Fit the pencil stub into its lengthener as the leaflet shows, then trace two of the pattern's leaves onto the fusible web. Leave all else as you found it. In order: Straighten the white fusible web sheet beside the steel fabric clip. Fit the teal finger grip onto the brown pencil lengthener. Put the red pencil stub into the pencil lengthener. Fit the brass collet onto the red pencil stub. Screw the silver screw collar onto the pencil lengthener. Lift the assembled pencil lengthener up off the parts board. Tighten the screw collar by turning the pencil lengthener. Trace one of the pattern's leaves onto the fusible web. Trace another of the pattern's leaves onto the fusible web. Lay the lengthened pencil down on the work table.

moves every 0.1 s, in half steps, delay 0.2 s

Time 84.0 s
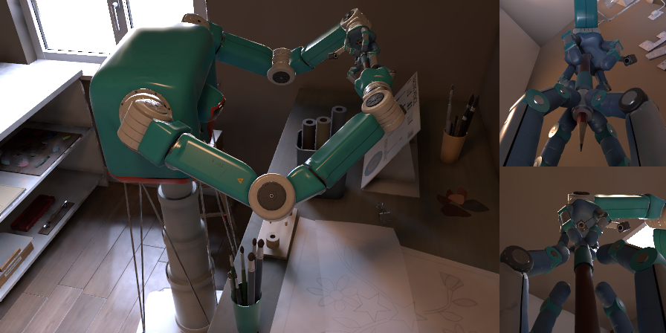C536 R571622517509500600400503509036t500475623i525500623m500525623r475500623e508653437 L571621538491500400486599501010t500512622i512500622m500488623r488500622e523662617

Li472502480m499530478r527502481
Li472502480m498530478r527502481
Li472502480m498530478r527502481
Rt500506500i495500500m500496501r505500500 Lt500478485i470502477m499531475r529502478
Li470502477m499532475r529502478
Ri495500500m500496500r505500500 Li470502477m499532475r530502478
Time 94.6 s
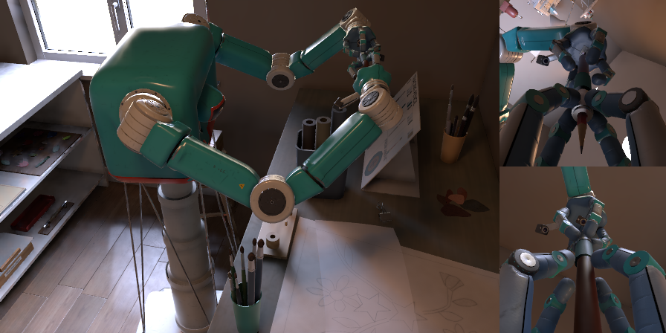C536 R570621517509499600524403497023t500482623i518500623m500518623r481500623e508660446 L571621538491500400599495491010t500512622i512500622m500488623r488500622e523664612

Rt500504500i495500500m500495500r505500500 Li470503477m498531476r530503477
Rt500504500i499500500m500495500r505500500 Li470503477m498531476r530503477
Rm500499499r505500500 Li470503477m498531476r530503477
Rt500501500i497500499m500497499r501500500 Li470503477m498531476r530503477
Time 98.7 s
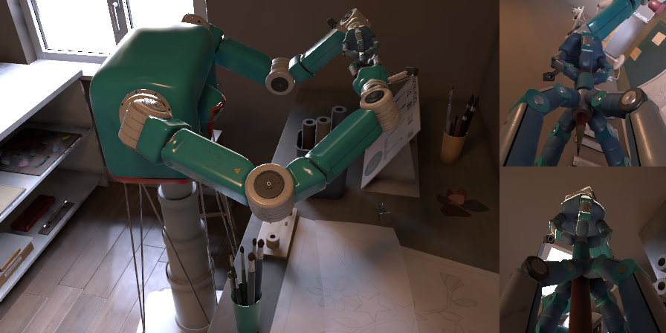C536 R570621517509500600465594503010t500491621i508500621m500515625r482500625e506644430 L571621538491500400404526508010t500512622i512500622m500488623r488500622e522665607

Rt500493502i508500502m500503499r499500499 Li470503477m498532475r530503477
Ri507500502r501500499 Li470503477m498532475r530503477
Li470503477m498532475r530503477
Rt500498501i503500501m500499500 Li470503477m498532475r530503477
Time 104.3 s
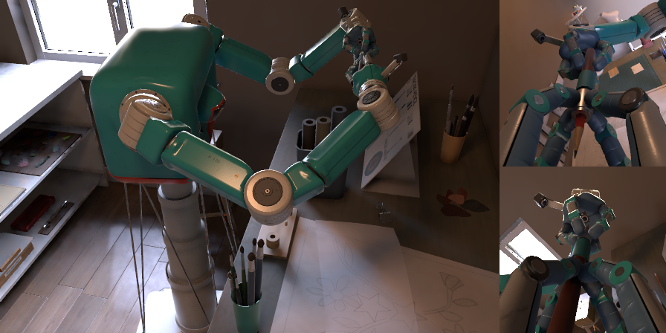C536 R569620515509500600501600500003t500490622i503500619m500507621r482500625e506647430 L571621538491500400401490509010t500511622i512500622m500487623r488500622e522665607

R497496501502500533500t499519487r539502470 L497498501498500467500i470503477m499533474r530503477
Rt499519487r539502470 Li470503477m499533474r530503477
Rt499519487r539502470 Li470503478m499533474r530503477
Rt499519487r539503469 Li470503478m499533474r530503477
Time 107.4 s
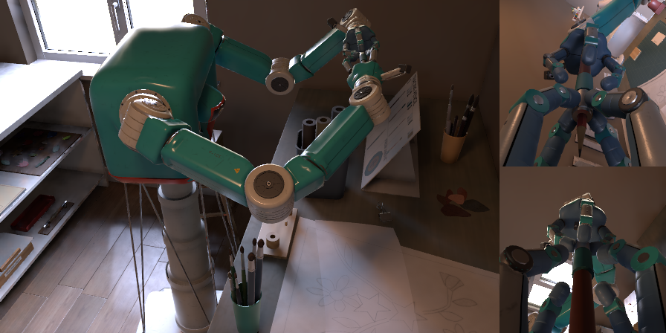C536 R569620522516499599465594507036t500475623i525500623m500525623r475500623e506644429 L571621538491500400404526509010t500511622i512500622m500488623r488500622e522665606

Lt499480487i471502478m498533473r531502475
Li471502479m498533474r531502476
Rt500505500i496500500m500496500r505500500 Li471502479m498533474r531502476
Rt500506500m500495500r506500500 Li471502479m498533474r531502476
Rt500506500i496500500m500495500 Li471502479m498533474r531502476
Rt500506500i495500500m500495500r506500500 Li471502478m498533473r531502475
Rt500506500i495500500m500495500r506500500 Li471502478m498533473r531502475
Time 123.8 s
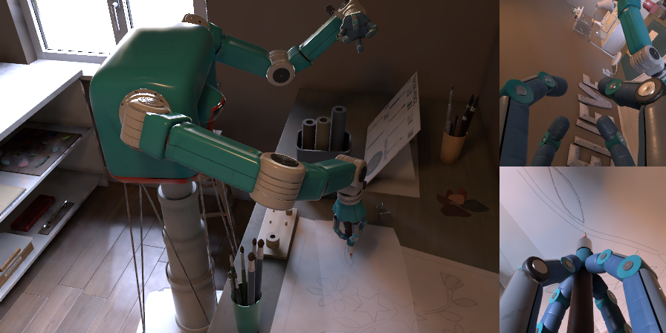C536 R561724477509600500521498402011t500489624i513500622m500513623r488500624e510640434 L573621565491500400404526509039t500526623i526500623m500473623r473500624e522664621

R492500405t499519489i478501486m497473482r526501483e465494451
R493502403t499519489i478501486m497473482r526501483e467494457
R494502401t499519489i478501486m497473482r526501483
R493506403t499519489i478501486m497473482r526501483
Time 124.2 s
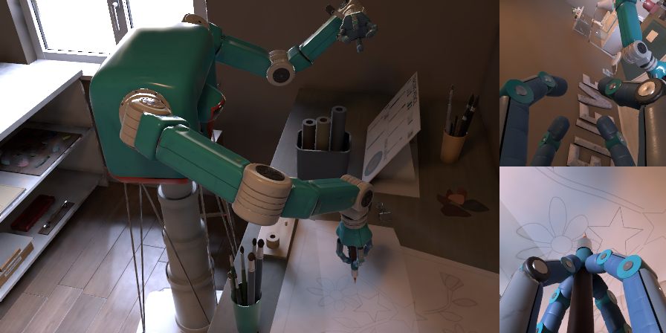C536 R560724455509600499521498402011t500489624i513500622m500513623r488500624e502638422 L573621565491500400404526509039t500526623i526500623m500473623r473500624e522664621

R494504410t499519488i478501486m497473482r526501482
R493502433t499519488i478501486m497473482r526501482
R495498459t499519488i478501486m497473482r526501482
R497498480t499519489i478501486m497473482r526501483
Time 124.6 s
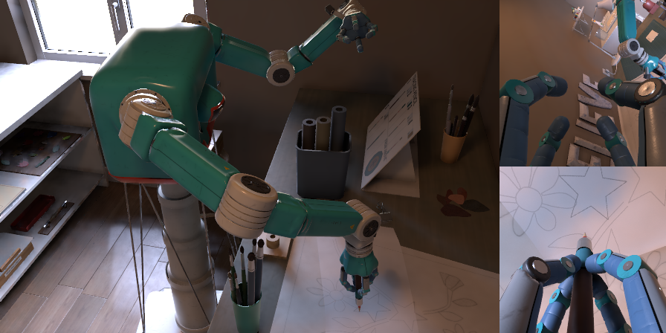C536 R558725435509600499521497402011t500489624i513500622m500513623r488500624e495637414 L573621565491500400404526509039t500526623i526500623m500473623r473500624e522664621

Rt499519489i478501486m497473482r526501483
Rt499519489i478501486m497473482r526501483
Rt499519488i478501486m497473482r526501482
Rt499519488i478501486m497473482r526501482
Rt499519488i478501486m497473482r526501482
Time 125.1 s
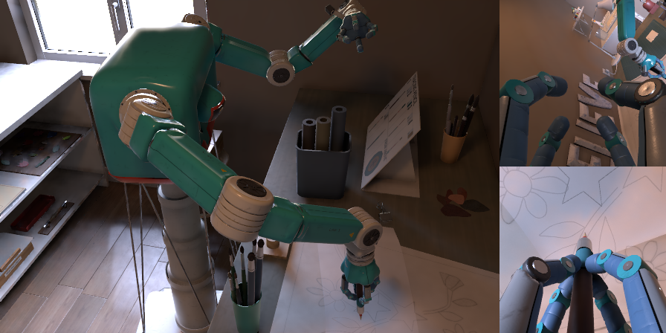C536 R558725431509600499521497402011t500489624i513500622m500513623r488500624e493638412 L573621565491500400404526509039t500526623i526500623m500473623r473500624e522664621

R499496502t499519489i478501486m497473482r526501483
Rt499519489i478501486m497473482r526501483
R499496502t499519489i478501486m497473482r526501483
Rt499519488i478501486m497473482r526501482
Rt499519488i478501486m497473482r526501482
Rt499519488i478501486m497473482r526501482
R498502499t499519489i478501486m497473482r526501483
R499512497t499519489i478501487m497473482r526501483
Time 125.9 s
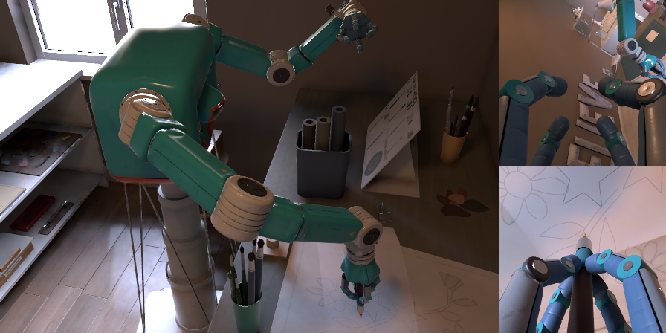C536 R558725431509600499521497402011t500489624i513500622m500513623r488500624e493638412 L573621565491500400404526509039t500526623i526500623m500473623r473500624e522664621

R498522495t499519489i478501487m497473482r526501483
R499526493t499519488i478501486m497473482r526501482
R500524496t499519489i478501486m497473482r526501483
R498516499t499519489i478501486m497473482r526501483
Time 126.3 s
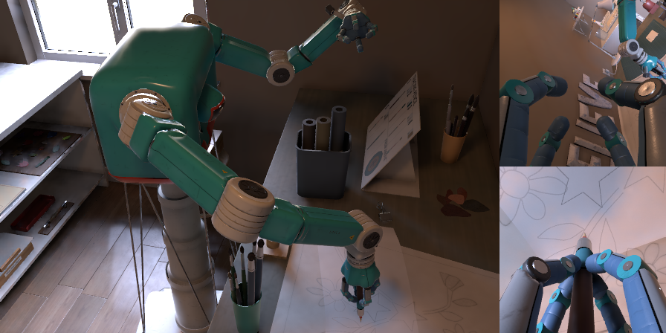C536 R558728431509600499521497402011t500489624i513500623m500513623r488500624e493640413 L573621565491500400404526509039t500526623i526500623m500473623r473500624e522664621

R497508501t499519489i478501486m497473482r526501483
R498506499t499519489i478501486m497473482r526501483
R498504499t499519489i478501486m497473482r526501483
Rt499521486i475501483m497470479r529501479
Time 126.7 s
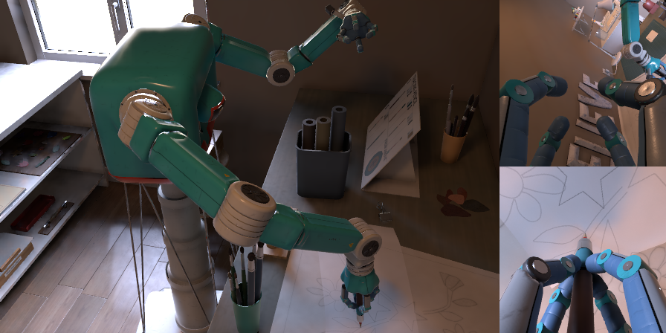C536 R558733430509600499521497402011t500489624i513500623m500513623r488500624e494642414 L573621565491500400404526509039t500526623i526500623m500473623r473500624e522664621

Rt499523484i472501480m497468476r532501476
Rt499525482i470501477m497466472r534501473
Rt499525483i470501477m497466472r534501473
R496502500t499525483i470501477m497466472r534501473
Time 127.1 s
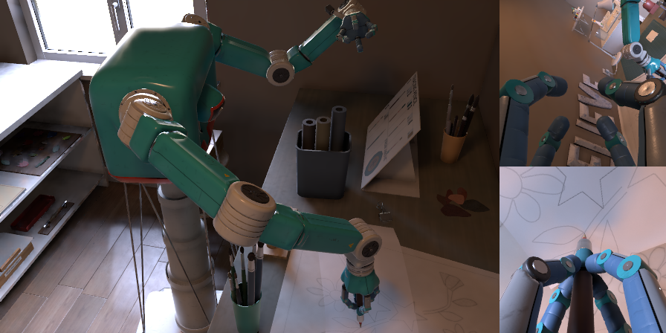C536 R559733430509600499521497402011t500489624i513500622m500513623r488500624e494643414 L573621565491500400404526509039t500526623i526500623m500473623r473500624e522664621

R493502501t499525483i470501478m497466473r534501473
R490502501t499525483i470501478m497466473r534501473
R488500501t499525483i470501478m497466473r534501473
R484500500t499525483i470501478m497466473r534501473e498492495
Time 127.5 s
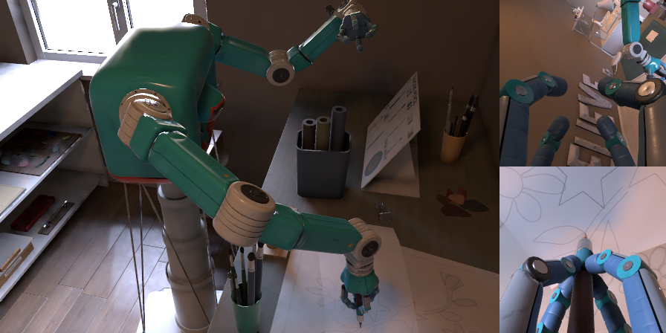C536 R558733430509600499521497402011t500489624i512500622m500513623r488500624e494643414 L573621565491500400404526509039t500526623i526500623m500473623r473500624e522664621

R479502500t499525483m497466473r534501473
R476500498t499525483m497466473r534501473
R473500499t499525483m497466473r534501473
R475500500t499525483m497466473r534501473
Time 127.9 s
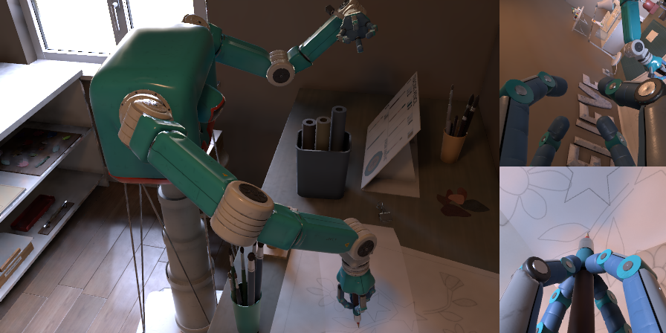C536 R556733430510600499521497402011t500489624i513500622m500513623r488500624e492641412 L573621565491500400404526509039t500526623i526500623m500473623r473500624e522665621

R477500501t499525483m497466473r534501473
R477500505t499525483m497466473r534501473
R477500508t499525483m497466473r534501473
R480500512t499525483m497466473r534501473
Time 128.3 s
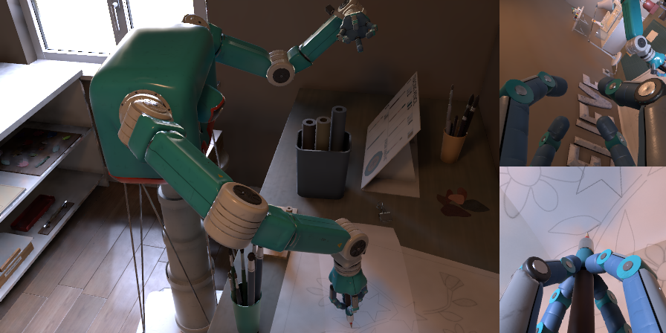C536 R551733431510600499521497402011t500489624i513500622m500513623r488500624e490640410 L573621565491500400404526509039t500526623i526500623m500473623r473500624e522664621

R482500513t499525483m497466473r534501473
R482500513t499525483m497466473r534501473
R480500512t499525483i470501478m497466473r534501473
R479500514t499525483i470501478m497466473r534501473
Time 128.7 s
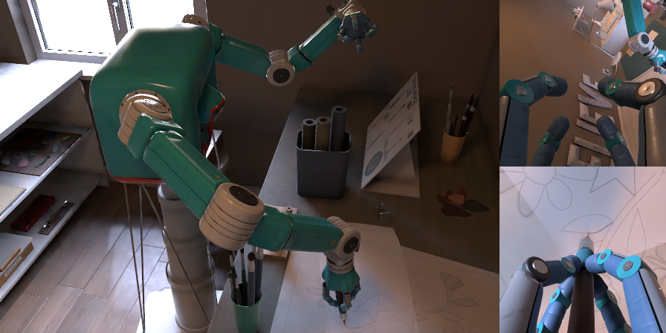C536 R548733433510600499521497402011t500489624i513500622m500513623r488500624e488639409 L573621565491500400404526509039t500526623i526500623m500473623r473500624e522664621

R479500514t499525483i470501478m497466473r534501473
R479500514t499525483i470501478m497466473r534501473
R480500512t499525483i470501478m497466473r534501473
R483500511t499525483i470501478m497466473r534501473
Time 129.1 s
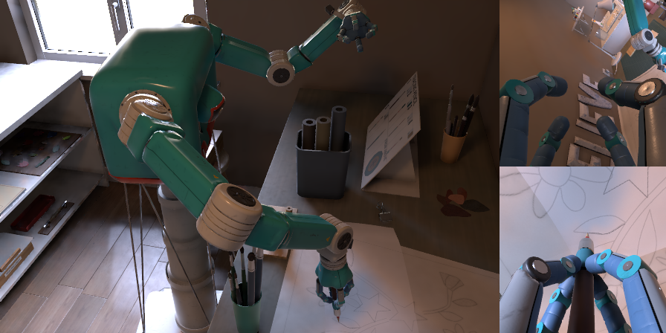C536 R544733436509600499521497402011t500489624i513500622m500513623r488500624e487638408 L573621565491500400404526509039t500526623i526500623m500473623r473500624e522664621

R485500510t499525483i470501478m497466473r534501473
R490500506t499525483i470501478m497466473r534501473
R492500502t499525483i470501478m497466473r534501473
R497500501t499525483i470501478m497466473r534501473
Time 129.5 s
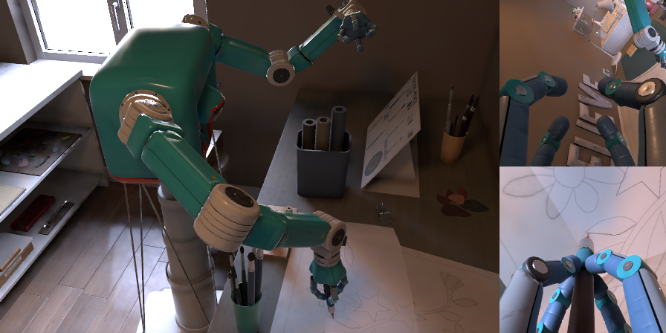C536 R541733438509600499521497402011t500489624i513500622m500513623r488500624e486638407 L573621565491500400404526509039t500526623i526500623m500473623r473500624e522664621

R504500497t499525483i470501478m497466473r534501473
R508500498t499525483i470501478m497466473r534501473
R509500500t499525483i470501478m497466473r534501473
R511500501t499525483i470501478m497466473r534501473
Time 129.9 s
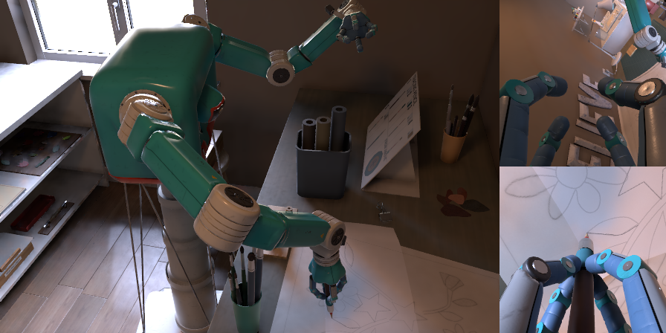C536 R541733438509600499521497402011t500489624i513500622m500513623r488500624e486638407 L573621565491500400404526509039t500526623i526500623m500473623r473500624e522664621

R512500502t499525482i470501477m497466473r534501472
R517502502t499525482i470501477m497466473r534501472
R518502501t499525483i470501478m497466473r534501473
R517500498t499525483i470501478m497466473r534501473
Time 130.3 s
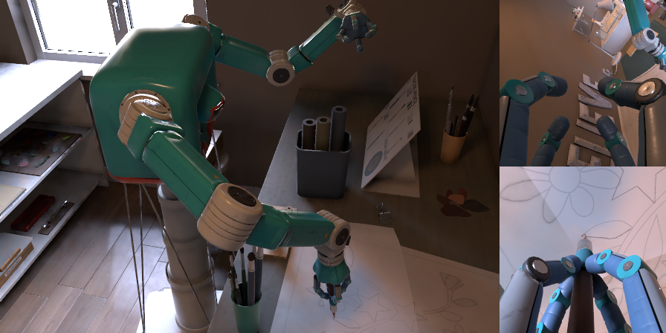C536 R544733438509600499521497402011t500489624i513500622m500513623r488500624e488639408 L573621565491500400404526509039t500526623i526500623m500473623r473500624e522664621

R517500498t499525483i470501478m497466473e512502511
R517502498t499525482m497466473r534501472e514500512
R518502496t499525482m497466473r534501472
R516500495t499525482m497466473r534501472
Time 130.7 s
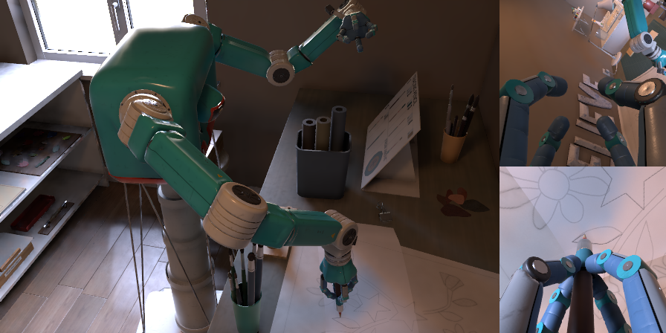C536 R548733438509600499521497402011t500489624i513500622m500513623r488500624e490639410 L573621565491500400404526509039t500526623i526500623m500473623r473500624e522664621

R517500493t499525482m497466473r534501472
R515502492t499525482m497466473r534501472
R516502491t499525482m497466473r534501472
R515500490t499525482m497466473r534501472
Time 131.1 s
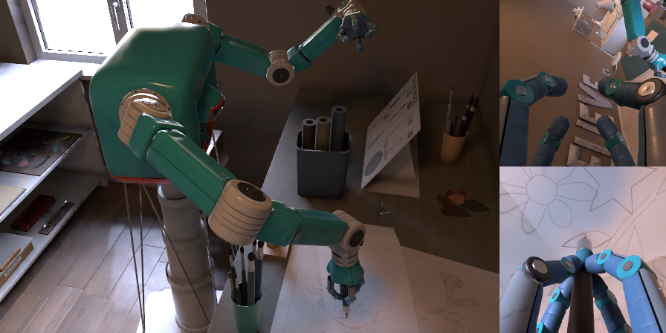C536 R552733437509600499521497402011t500489624i513500622m500513623r488500624e492640412 L573621565491500400404526509039t500526623i526500623m500473623r473500624e522664621

R513500489t499525482m497466473r534501472
R512502486t499525482m497466473r534501472
R511502483t499525482m497466473r534501472
R508502481t499525482m497466473r534501472
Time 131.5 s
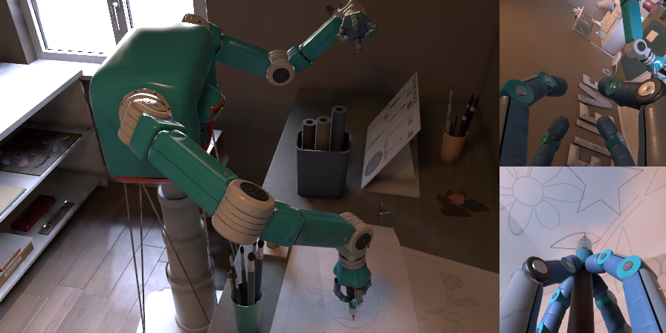C536 R555733435509600499521498402011t500489624i513500622m500513623r488500624e494641414 L573621565491500400404526509039t500526623i526500623m500473623r473500624e522664621

R506502481t499525482m497466473r534501472
R505502482t499525482m497466473r534501472
R503502486t499525482m497466473r534501472
R502502492t499525482m497466473r534501472
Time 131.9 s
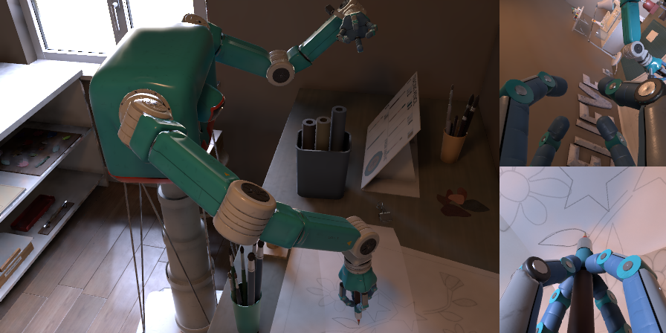C536 R558733431509600499521498402011t500489624i513500622m500513623r488500623e494642414 L573621565491500400404526509039t500526623i526500623m500473623r473500624e522664621

Rt499525482m497466473r534501472
R498498499t499525482m497466473r534501472
R496494498t499525482m497466473r534501472
R496488498t499525482m497466473r534501472
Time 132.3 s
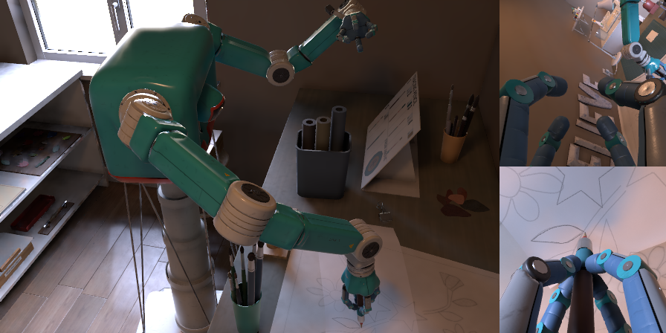C536 R559733430509600499521497402011t500489624i513500622m500513623r488500623e494642414 L573621565491500400404526509039t500526623i526500623m500473623r473500624e522664621

R497478501499498502500t499520488i477501485m497472481r528501480
R489472508497490505500t499518489i478501487m496474483r526501482
R474472515493476512500t499519489i478501487m496474483r526501482
R460478524490462519500t499519489m496474483r527501482
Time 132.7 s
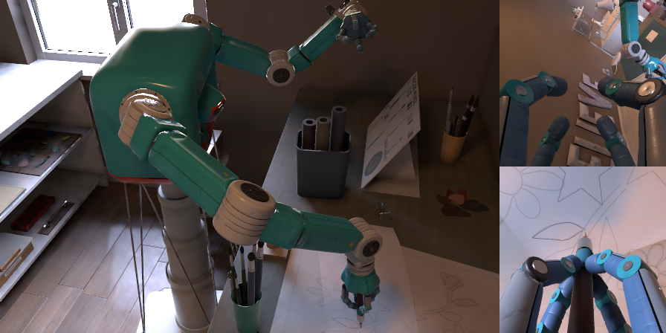C536 R558731429508600499522497402011t500489624i513500622m500513623r488500624e494641414 L573621565491500400404526509039t500526623i526500623m500473623r473500624e522664621

R449488531486452526500t499519489i478501486m497474483r526501482
R443494538482446529500t499519489i478501486m497474483r526501482e522486519
R442496537482446529500t499519488i478501486m497474483r526501482e524488522
R455494528488460523500t499519488i478501486m497474483r526501482
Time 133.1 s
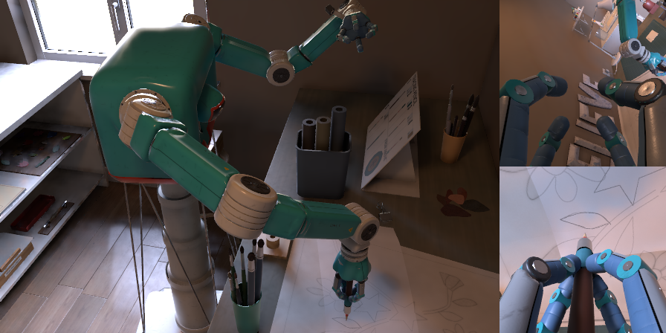C536 R550727434496600492547495412011t500489624i513500623m500513623r488500624e495637414 L573621565491500400404526509039t500526623i526500623m500473623r473500624e522664621

R477496513494480511500t499519488i478501486m497474483r526501482
Rt499519488i478501486m497474483r526501482
Rt499519489i478501486m497474483r526501482
Rt499519489i478501486m497474483r526501482
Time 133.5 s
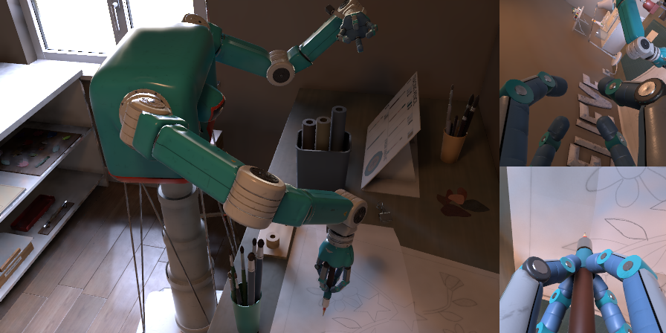C536 R541727440484597480571497430011t500489624i513500623m500513623r488500624e499636417 L573621565491500400404526509039t500526623i526500623m500473623r473500624e522664621

R485496510496488507500t499519488m497474482r526501482
R462496525490466519500t499519488i478501486m497474483r526501482
R447498535486452526500t499519488i478501486m497474483r526501482
R442500537482446529500t499519488i478501486m497474483r526501482
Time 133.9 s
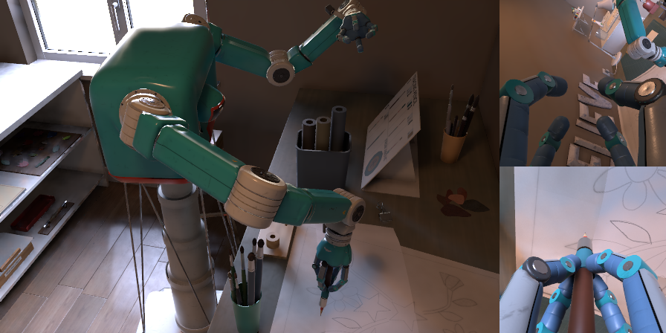C536 R539727441481596477576499435011t500489624i513500623m500513623r488500624e499636418 L573621565491500400404526509039t500526623i526500623m500473623r473500624e522664621

R440504536482446529500t499519488m497474482r526501482
R440508536484446530500t499519488m497474482r526501482e532512547
R440512536484446530500t499519488m497474482r526501482
R442514535482446529500t499519488m497474482r526501482
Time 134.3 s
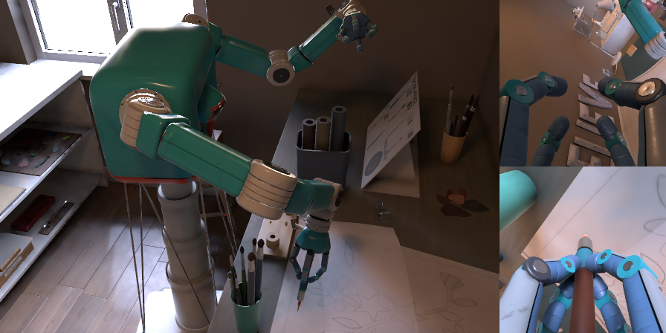C536 R526727449475586456595513470011t500489624i513500623m500513623r488500624e504637425 L573621565491500400404526509039t500526623i526500623m500473623r473500624e522664621

R440516536482446529500t499519488m497474482r526501482
R440516536484448530500t499519488m497474483r526501482
R440516536484448530500t499519488i477501485m497474483r526501482
R439516533485448528500t499519488i477501485m497474483r526501482
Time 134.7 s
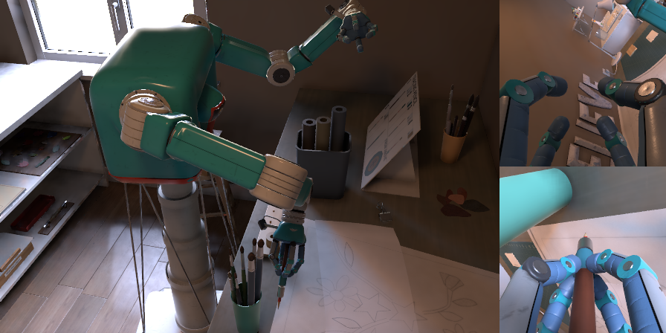C536 R513731456479574436594533508011t500489624i513500623m500513623r488500624e510642436 L573621565491500400404526509039t500526623i526500623m500473623r473500624e522664621

R448514529487454525500t499519488m497474482r526501482
R464508521490468518500t499519488m497474482r526501482
R477502513494482511500t499519489m497474483
Rt499519488m497474483r526501482e503502515
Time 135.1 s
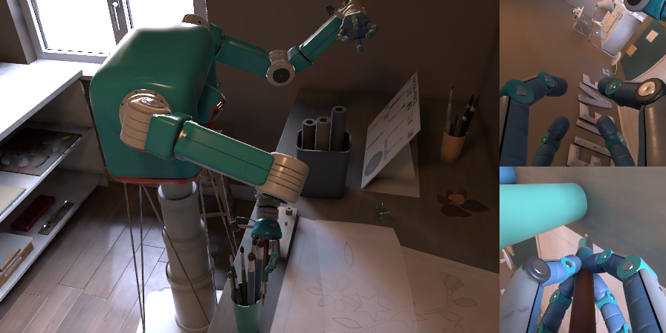C536 R502734463491563423577553535011t500489624i513500623m500513623r488500624e513650450 L573621565491500400404526509039t500526623i526500623m500473623r473500624e522664621

Rt499519488m497474483r526501482
R500498500t499519488m497474483r526501482
Rt499519488m497474483r526501482
Rt499519488m497474483r526501482
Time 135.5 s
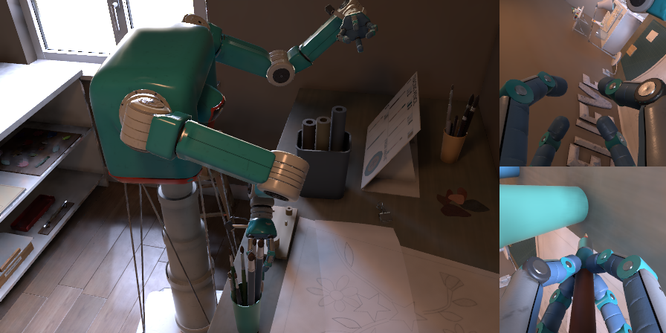C536 R500735464493562422574556538011t500489624i513500623m500513623r488500624e514652454 L573621565491500400404526509039t500526623i526500623m500473623r473500624e522664621

Rt499519488m497474483r526501482
Rt499519488m496474483r526501482
R498498499t499519488m496474483r526501482
Rt499519488i477501485m496474483r526501482
Rt499519488i477501485m496474483r526501482
Rt499519488i477501485m496474483r526501482
R500498500t499517490i480501488m497477486r523501485
R500504500t499513493i486501492m497482490r518501489
R499510502t499511495i490501495m497485493r515501492
R496516503t499509496i493501496m497488494r512501494
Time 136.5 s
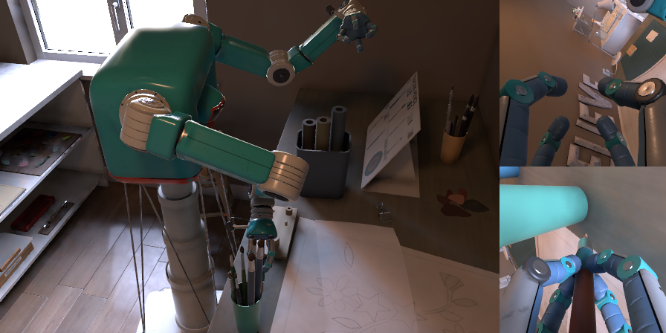C536 R501735464493562422574556538012t500489624i513500623m500513623r488500624e514652454 L573621565491500400404526509039t500526623i526500623m500473623r473500624e522664621

R497518501t499508496i494501497m497489495r510501495
R497516501t499507497i495501498m498491496r509501496
R499514502t500506497i496501498m498492496r508501496
R500512504m498492496r507501496
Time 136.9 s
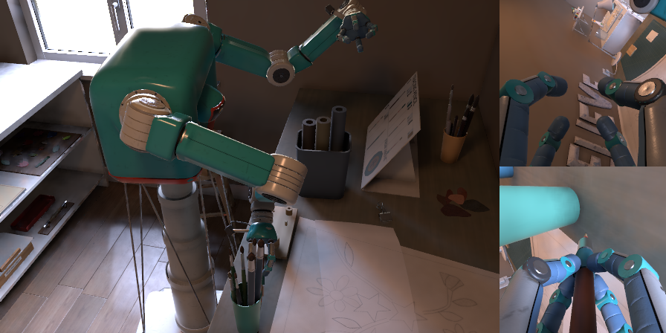C536 R500739464493562422574556538013t500488624i514500623m500514624r487500624e513655455 L573621565491500400404526509039t500526623i526500623m500473623r473500624e522664621

R499510506m498492496
R500512509t500505497m499493497r506501497
R501514512m499493497
R501516512t500505498m499493497
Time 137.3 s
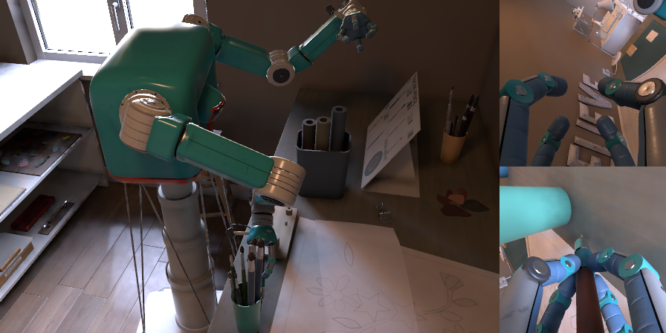C536 R501742465493562422574556538013t500488624i514500623m500515624r487500624e512657456 L573621565491500400404526509039t500526623i526500623m500473623r473500624e522664621

R499516511m499493497
R499516511i496501498m499493497r506501498
R500516509i496501498m499492497r506501498
R501518507m499492497r506501498
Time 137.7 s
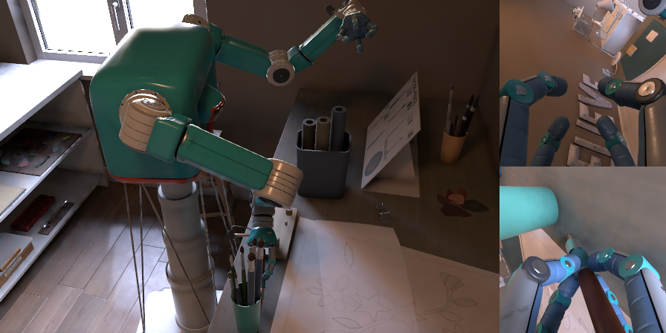C536 R501746467493562422574556538014t500488624i515500623m500515624r487500624e511661459 L573621565491500400404526509039t500526623i526500623m500473623r473500624e522664621

R500518504i496501499m499492497r506501498
R498512504i496501499m499492497r506501498
R498508504i496501498m499492496r506501497
R499504502
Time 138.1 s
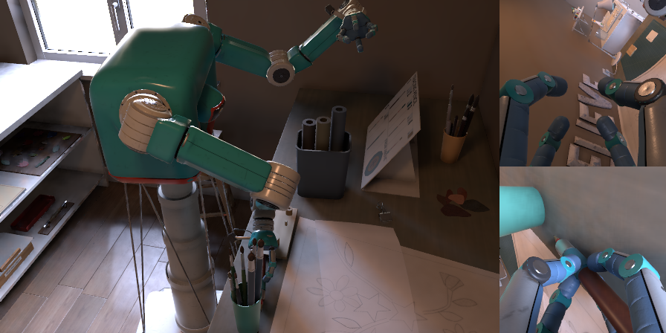C536 R501751468493562422574556537014t500488624i515500623m500515625r487500624e510664461 L573621565491500400404526509039t500526623i526500623m500473623r473500624e522664621

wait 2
Rt500503498i496501498m499494497r504501498
Rt500501499i499500499m500498499r501500499
Rt500499500i501500500m500501500r499500500
Rt500498500i502500500m500502500r498500500
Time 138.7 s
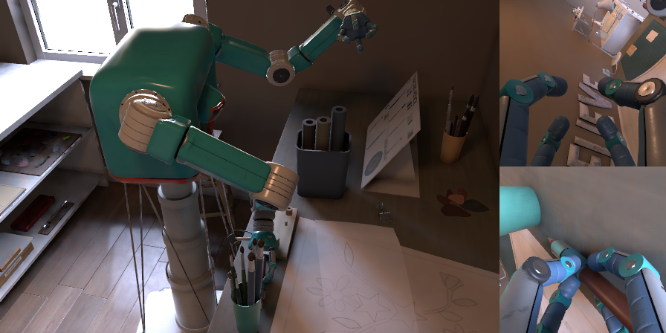C536 R501752469493562422574556538014t500488624i515500623m500515624r487500624e510665462 L573621565491500400404526509039t500526623i526500623m500473623r473500624e522664621

Rt500496500i503500500m500504500r497500500
Rt500495500i504500500m500505500r496500500
Rt500488499i512500500m500513499r489500500
Rt500488500i516500500m500515499r488500500
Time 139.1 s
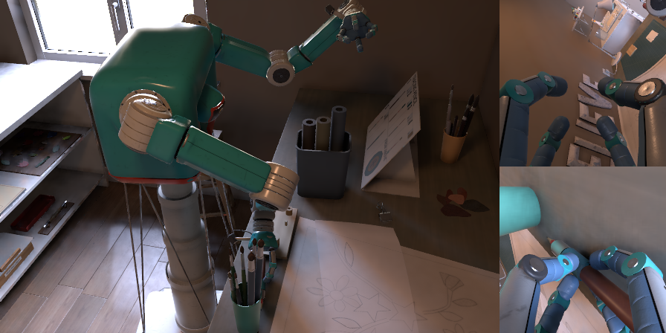C536 R501752469493562422574556538018t500485624i517500623m500516624r485500624e510665462 L573621565491500400404526509039t500526623i526500623m500473623r473500624e522664621

Rt500491499i518500500m500516499
Ri517500501m500514500r495500500
Ri516500501m500513501
Ri516500501m500512501
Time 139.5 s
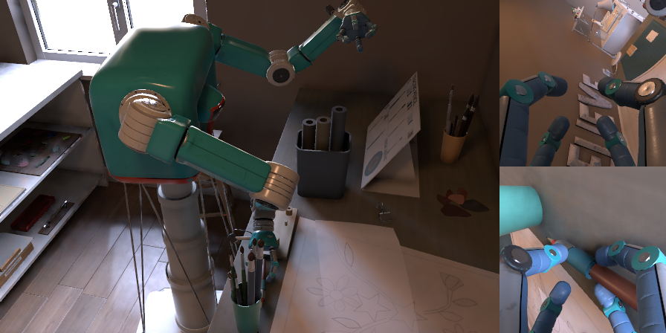C536 R501751469493562422574556538038t500473623i524500621m500524621r474500623e510665462 L573621565491500400404527509039t500526623i526500623m500473623r473500624e522664621

Ri516500502m500511502
R496504503t500501500i516500502m500511502
R496502503i517500503m500511503
R496500503
R496498503i516500503m500510503
